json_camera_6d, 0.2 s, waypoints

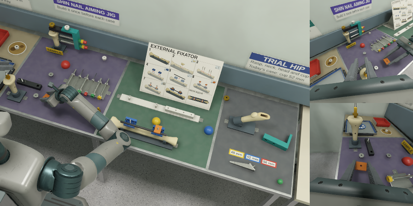R -598 -36 1866, -69 2 72, 51 -70 50, 43. L -758 -193 1763, 51 -8 86, 71 61 -36, 25. Base. Camera 1635, 6 -55 -83
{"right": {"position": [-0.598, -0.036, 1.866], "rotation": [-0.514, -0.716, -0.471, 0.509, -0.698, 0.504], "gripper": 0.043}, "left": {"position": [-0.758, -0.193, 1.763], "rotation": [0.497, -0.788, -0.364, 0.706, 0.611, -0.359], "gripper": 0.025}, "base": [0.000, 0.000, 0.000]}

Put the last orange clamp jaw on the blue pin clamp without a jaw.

{"right": {"position": [-0.598, -0.041, 1.858], "rotation": [-0.513, -0.716, -0.473, 0.510, -0.698, 0.503], "gripper": 0.033}, "left": {"position": [-0.758, -0.193, 1.763], "rotation": [0.497, -0.788, -0.364, 0.706, 0.611, -0.359], "gripper": 0.025}, "base": [0.000, 0.000, 0.001]}
